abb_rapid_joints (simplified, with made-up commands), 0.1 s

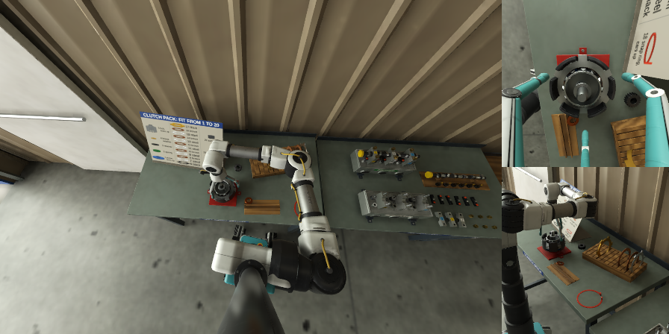R joints 81 -8 -93 83 -99 88 -65, 349 238 135, 0 0 -100, 92 -39 0, 165, tips 0 -88 199, 77 44 200, -77 44 200. Torso joints 469. Base. Camera 38 12 1122, 42 8 -91, 20 -98 0
MoveAbsJ [81.1,-8.3,-92.9,83.3,-99.0,87.7,-65.0], v10, fine, tool0;
g_MoveTo 164.6;
Set_thumb [0.0,-88.2,199.3];
Set_index [77.0,44.3,199.8];
Set_middle [-77.1,44.4,199.7];
Set_torso [469.2];
Set_base [0.0,0.0,0.0];

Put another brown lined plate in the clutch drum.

MoveAbsJ [84.9,-1.8,-89.2,86.8,-95.4,90.9,-63.5], v300, fine, tool0;
g_MoveTo 142.4;
Set_thumb [0.0,-75.0,199.8];
Set_index [66.7,38.6,199.8];
Set_middle [-66.8,38.2,199.7];
Set_base [0.1,0.1,0.0];
